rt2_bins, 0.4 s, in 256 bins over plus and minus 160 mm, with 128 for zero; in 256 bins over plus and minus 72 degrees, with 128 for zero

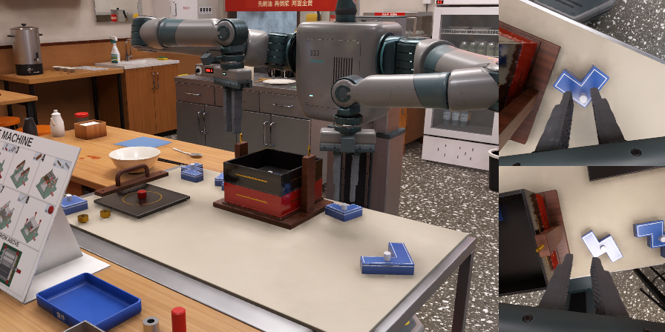R 441 -122 193, 1 0 -100, -32 -95 -1, 27. L 427 226 67, 0 -1 -100, -51 86 0, 27. Base. Camera 1533 827 517, -74 -61 -29, -63 78 -1

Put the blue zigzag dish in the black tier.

0 116 103 59 128 128 123 201 128 128 128 128 128 128 202 128 128 128
